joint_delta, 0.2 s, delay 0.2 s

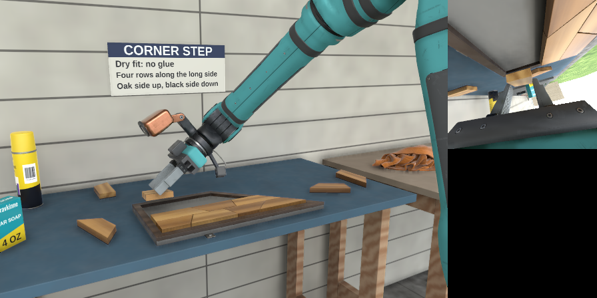R joints -32 9 117 62 62 -109, 514 486 69, -29 73 -62, -95 -31 8, 42. Camera -312 429 325, 97 -12 -20, -12 -99 -1

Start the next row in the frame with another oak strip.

R495488527498505491488
